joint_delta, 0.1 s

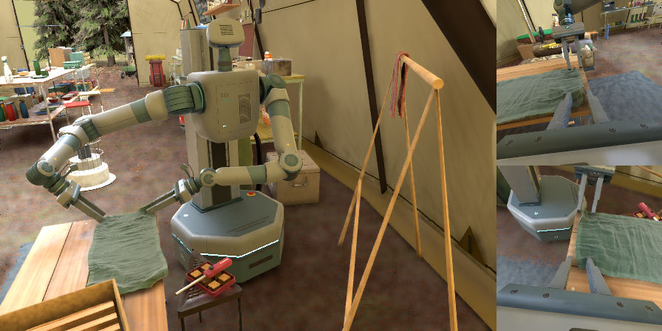R joints 110 137 -117 96 -70 92 -111, 99 -617 472, 18 60 -78, 96 -29 0, 36. L joints 47 -15 -105 96 -143 26 12, 155 -442 473, -32 -86 -39, -94 35 -1, 36. Torso joints 350. Camera 1395 -798 1084, -78 52 -34, 57 82 -4

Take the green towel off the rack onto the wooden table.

R473492520499521500497500 L509506512525502518507501
